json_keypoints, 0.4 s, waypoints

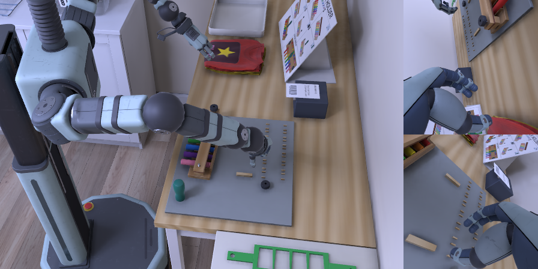R 588 -153 862, -1 0 -100, 53 85 -1, 36, tips 13 15 104, 20 64 105, 5 63 105, -8 34 56. L 479 306 932, 46 26 -85, -50 87 0, 40, tips 13 -13 104, 20 -66 106, 5 -66 105, -8 -34 55. Base. Camera 379 -1062 1908, 4 70 -71, 100 -9 -4
{"right": {"points": [588.4, -152.8, 982.1, 572.8, -176.9, 862.3, 602.5, -129.6, 862.0], "thumb": [12.6, 14.8, 104.3], "index": [19.6, 63.5, 105.0], "middle": [4.9, 63.1, 104.7], "ring": [-8.4, 33.5, 55.5]}, "left": {"points": [424.2, 274.1, 1034.1, 463.9, 332.0, 932.2, 494.0, 279.6, 932.1], "thumb": [12.5, -12.7, 104.4], "index": [20.1, -65.6, 105.7], "middle": [5.0, -65.7, 105.3], "ring": [-8.2, -33.9, 55.4]}, "base": [0.0, 0.0, 0.000]}

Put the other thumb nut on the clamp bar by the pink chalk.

{"right": {"points": [610.7, -207.7, 953.1, 596.9, -232.9, 833.3, 623.0, -183.4, 832.9], "thumb": [12.5, 14.8, 104.3], "index": [19.6, 63.6, 104.9], "middle": [4.9, 62.6, 104.7], "ring": [-8.4, 33.5, 55.6]}, "left": {"points": [424.8, 274.5, 1033.3, 464.5, 332.3, 931.4, 494.5, 280.0, 931.2], "thumb": [11.7, -13.3, 104.4], "index": [20.1, -65.7, 105.7], "middle": [4.9, -65.2, 105.3], "ring": [-8.2, -33.9, 55.5]}, "base": [-0.1, 0.3, -0.001]}
